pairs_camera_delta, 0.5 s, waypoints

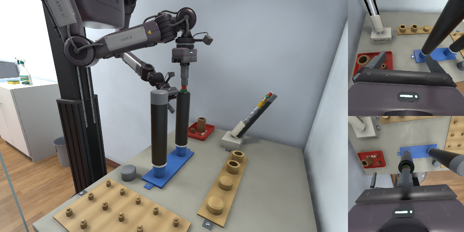R 40 -128 656, 0 94 34, -52 29 -81, 0. L 30 -40 845, 60 74 -31, -66 24 -71, 110. Base. Camera 420, 3 -94 -34

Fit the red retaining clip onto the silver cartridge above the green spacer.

R: position x=-2 y=+12 z=+2 rotation rx=+0.2 ry=-0.5 rz=+1.6 | L: position x=+2 y=+2 z=+1 rotation rx=+0.1 ry=-0.1 rz=+0.2 | base forward=+0 left=+0 turn_left=+0.0
